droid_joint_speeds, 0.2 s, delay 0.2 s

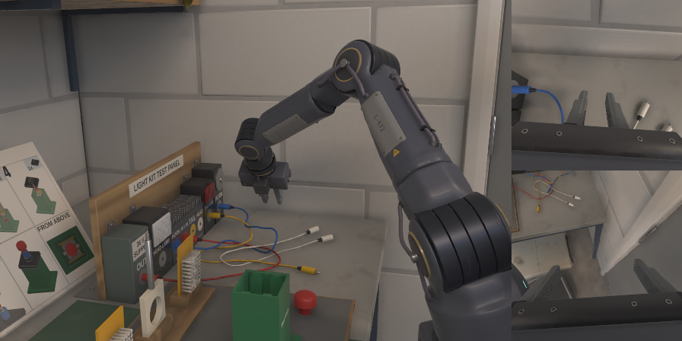R joints 75 -11 86 98 21 60 116, 431 -78 1165, 36 52 -78, 89 -43 13, 110. L joints 5 48 -51 72 -113 -52 -91, 620 469 901, 59 -17 -79, -28 -96 -1, 26. Torso joints 473. Base. Camera -634 442 1318, 96 5 -27, 5 -100 -2

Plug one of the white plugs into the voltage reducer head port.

[0.00, 0.00, 0.00, 0.00, 0.00, 0.00, 0.00, 0.00, 0.16, 0.04, 0.14, -0.17, -0.16, -0.41, -0.45, 0.76, 0.000, 0.000, 0.000, 0.00]
